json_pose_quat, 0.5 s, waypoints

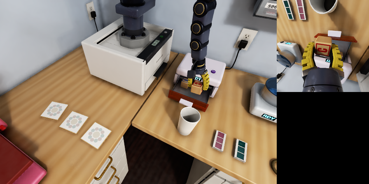R 390 -143 168, 27 -10 -96, -95 10 -28, 38. Camera 399 -650 605, -34 59 -73, 87 50 0
{"arm": {"position": [0.390, -0.143, 0.168], "rotation": [0.072, -0.658, 0.738, -0.128], "gripper": 0.038}}

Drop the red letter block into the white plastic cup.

{"arm": {"position": [0.400, -0.241, 0.171], "rotation": [0.059, -0.570, 0.807, -0.141], "gripper": 0.020}}
